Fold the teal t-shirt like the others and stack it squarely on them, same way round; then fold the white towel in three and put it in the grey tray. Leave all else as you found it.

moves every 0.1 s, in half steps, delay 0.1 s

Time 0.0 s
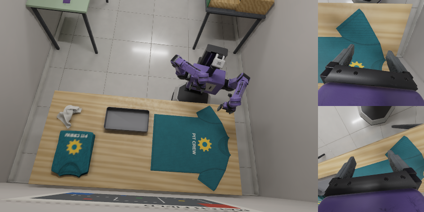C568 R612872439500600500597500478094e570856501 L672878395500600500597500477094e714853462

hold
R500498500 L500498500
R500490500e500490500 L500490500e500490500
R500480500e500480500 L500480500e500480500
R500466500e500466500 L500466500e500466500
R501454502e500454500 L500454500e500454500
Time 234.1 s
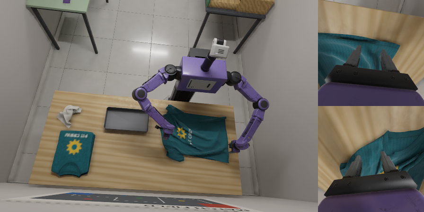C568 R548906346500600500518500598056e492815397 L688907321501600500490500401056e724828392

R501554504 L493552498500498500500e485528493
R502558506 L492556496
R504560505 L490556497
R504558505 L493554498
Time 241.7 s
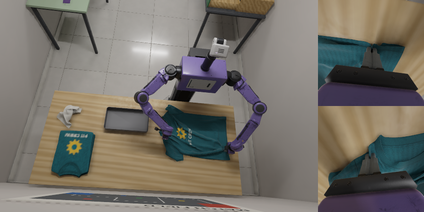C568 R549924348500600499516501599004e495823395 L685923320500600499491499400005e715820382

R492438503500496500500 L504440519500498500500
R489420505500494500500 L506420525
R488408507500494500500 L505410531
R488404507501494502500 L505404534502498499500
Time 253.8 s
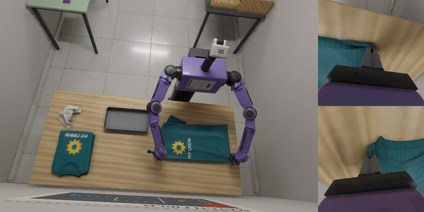C568 R535922302500600494504506600009e519831380 L691922296500600493496493400015e698826373

R500500500500500500517 L500500500500500500512
hold
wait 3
R500486500 L500486500
R501470502 L500470503
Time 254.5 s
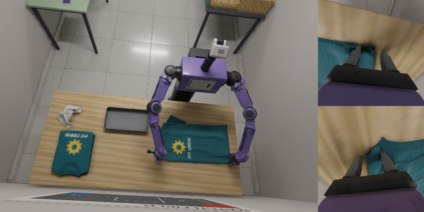C568 R535922302500600494504506600056e519831380 L691922296500600493496493400056e698826373

R501448504 L501448504502500499500
R500434510503500500500e469464508 L499436513504500499500
R500432527504500499500 L500432527e542446517
R503436545507500500500 L500436544506500501500
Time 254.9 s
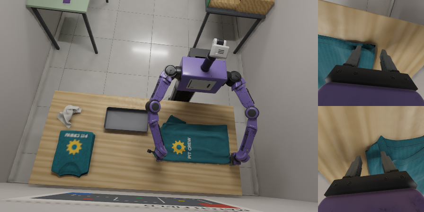C568 R535916302500600494504506600056e516827380 L691916296500600494496494400056e701822373

R506444572 L501444573506500501500
R512450598507500500500 L502450598507500500500
R513458619e416452559 L501458620e588442570
R515466633507500500500 L502466632507500500500
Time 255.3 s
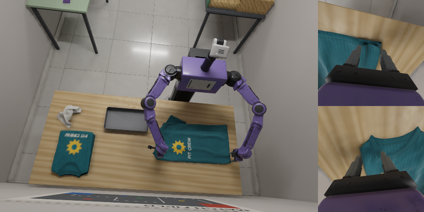C568 R536907311500600496504504600056e506819385 L691907305500600496496496400056e710812379

R515478635 L502478635
R516488630506500498500 L502488628506500501500
R515498623e445486560 L501500623
R513506617e451498558 L502506618
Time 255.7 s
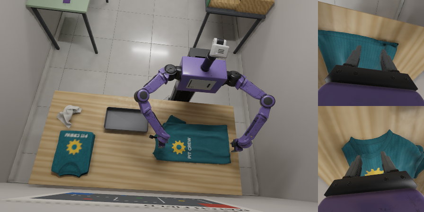C568 R538902331500600498504502600056e495813395 L691902325501600498496498400056e723805391

R513512617e457504553 L501514616
R512516615e459506552 L499518614e549518578
R512520608e467508546 L499524607e543526573
R511524596e473510544 L499528597e537534567
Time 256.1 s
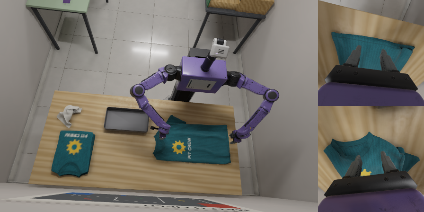C568 R540903349500600499504501600056e487812404 L692903343501600499496499400056e732805403

R509522577e480510534 L499526577e527528554
R508518559 L500522557e519522540
R504512536 L499514536
hold
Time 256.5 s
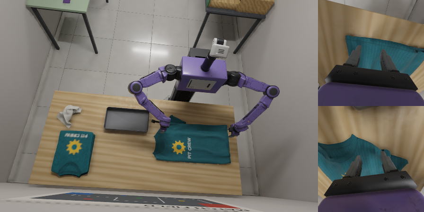C568 R542907362501600499504501600056e483814410 L692907356500600499496499400056e737810412

hold
hold
hold
R500506500501502502494 L500504500
R500512497 L500510500
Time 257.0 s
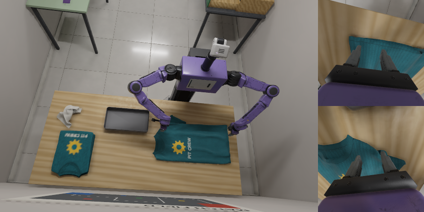C568 R542907364501600500504500600056e483814410 L692908358500600500496500400056e738811414

R500524497500506500500e503514490 L500522500
R499532496500508500500 L497530500
R499540496500510500500 L497540500
R498546494500510500500 L496544498
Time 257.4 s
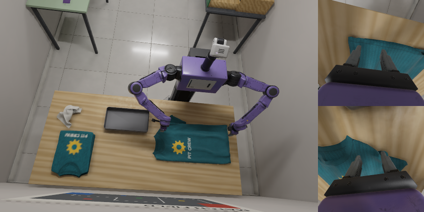C568 R542910364500600500506500600056e484815409 L692911358500600500496500400056e738811412

R498550494500512500500 L497548500
R500552493500512500500 L497548500
R500548493500512500500 L496546501
R501544494500510500500 L496542501
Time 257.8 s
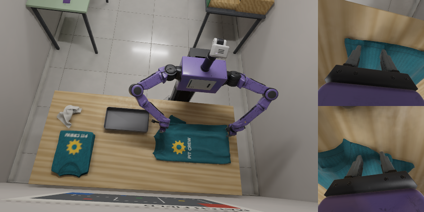C568 R542918363500600501512499599050e486817406 L691918358501600500496500400056e735811407

R499534496499508498500 L497534500
R500526497 L497524500
R499516498 L500514500
R500510500500502500500
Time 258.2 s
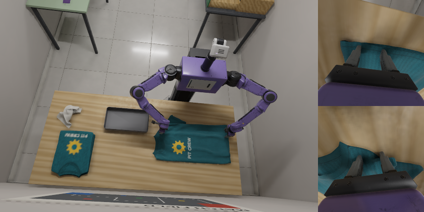C568 R542923362500600500517500599050e488819403 L691924358500600500496500400057e733812403

hold
hold
hold
hold
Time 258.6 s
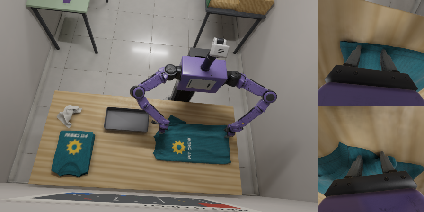C568 R542924362501600500518500598050e488820403 L691924358501600500496500400056e733812403

R497508500498500501497 L500506500500500500497
hold
R497508500498500501497 L500506500500500500497
R499508498501500502497
L499506498500500500497
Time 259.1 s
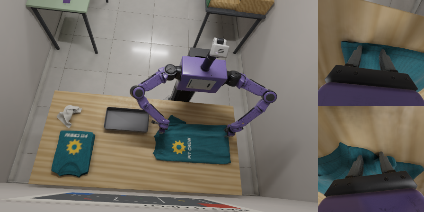C568 R542924362501600500517500598047e488820403 L691924358501600500496500400051e733812403

R499508498501502502497
L500506497500500500497
R497508500498500501497
Re498508504 L502506499500500500497
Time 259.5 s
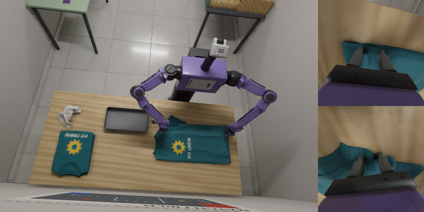C568 R542924362501600500518499598043e488820403 L691924358501600500496500400046e733812403

R499508498498500501497
L502506499500500500497
R499508498501500502497
L502506499500500500497
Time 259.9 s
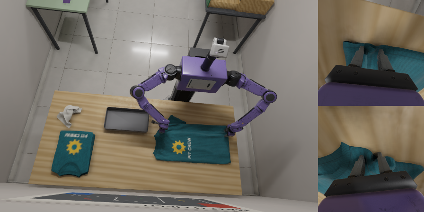C568 R542924362501600500518500598038e487820404 L691924358501600499496500400041e733812403

R498508497501500502497
L502506499500500500497
R498508497498500501497
L502506499500500500497
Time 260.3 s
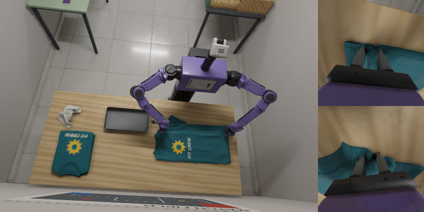C568 R542924362501600500518499598033e488820403 L691924358500600499496499400036e733812403

R497508500498500501497
L499506498500500500497
R497508500501500502497
L499506498500500500497
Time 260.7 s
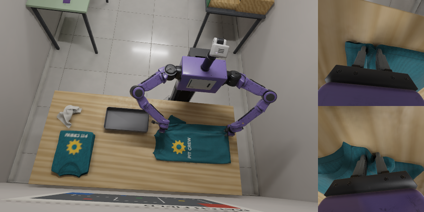C568 R542924362501600500518500598029e487820404 L691924358500600499496499400032e733812403

R498508497501500502497
L502506499501500502497
R499508498498502501497
L502506499502500499497
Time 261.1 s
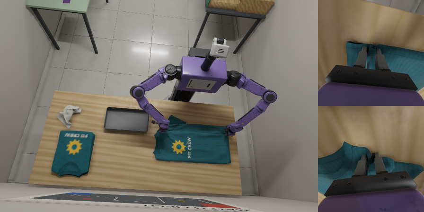C568 R542924362501600500517500598024e488820403 L690924358500600499496499400027e733812403

R499508498500500500497
R499508498501500502500 L502506499500500500497
R498508497501500502497
L502506499500500500497
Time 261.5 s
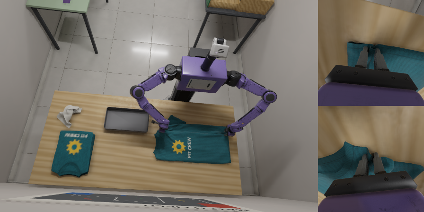C568 R542924362501600500518500598020e487820404 L691924358501600500495500400022e733812403

R497508500501500502497
L500506500502500499497
R497508500500500500497
L500506500500500500497
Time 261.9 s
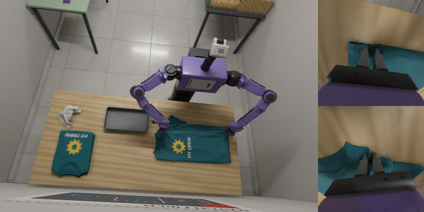C568 R542924362501600500518500598016e488820403 L691924358500600500495500400018e733812403

R499508498498500501497
L502506499500500500497
R499508498501500502497
R499508498501500502500 L502506499501498502497
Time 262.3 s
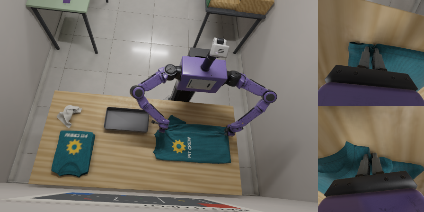C568 R542924362501600500518500598013e487820404 L690924358500600499495499400015e733812403

R499508498501500502497
L502506499500500500497
hold
L500508500502500499497
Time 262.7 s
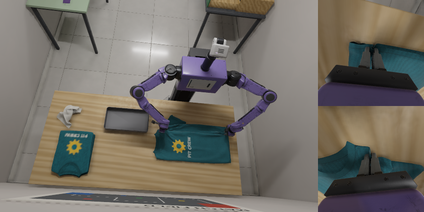C568 R542924362501600500518500598008e488820403 L691924358500600499496499400012e733812403

R499508498501500502497
R497508500501500502507
R497508500501500502497
R497508500500500500497 L500506500500500500497
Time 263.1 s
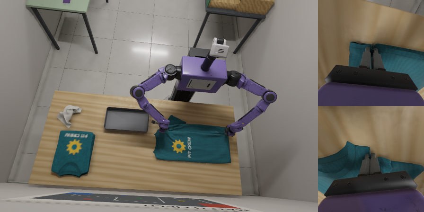C568 R542924362501600500518500598006e488820403 L691924358500600500496500400010e733812403

L500506500500500500507
L502506499500500500497
L502506499500500500497
R499508498501500502507
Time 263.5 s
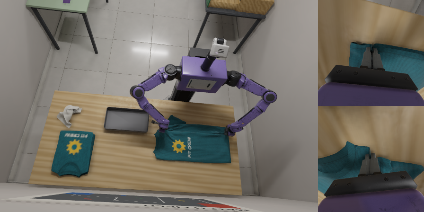C568 R542924362501600500518500598004e487820404 L690924358500600499496499400005e733812403

hold
hold
L502506499502500499507
hold
hold
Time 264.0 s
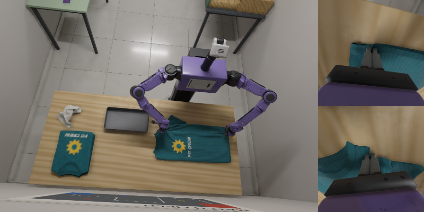C568 R542924362501600500518500598005e488820403 L690924358500600499496499400005e733812403

R498498497501500502490 L502498499500500500490
R496488495501498502500 L501486494
R496470491 L502468489
R496450488500496500500 L501450484
